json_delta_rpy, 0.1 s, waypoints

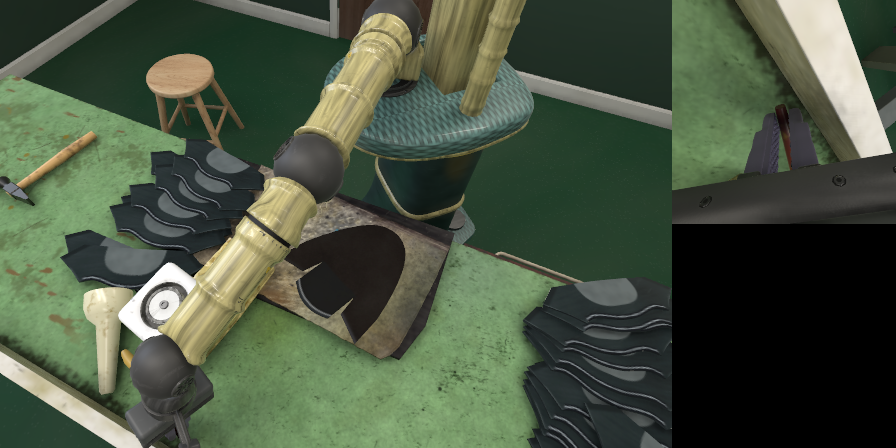R 627 493 48, 27 13 -95, 86 40 30, 12. Camera 406 645 758, -19 -52 -84, -94 34 0

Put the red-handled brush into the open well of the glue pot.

{"arm": {"position": {"x": -4.3, "y": 8.7, "z": 72.4}, "rotation": {"roll": 1.2, "pitch": -3.0, "yaw": 0.0}, "grip": 0.00}}
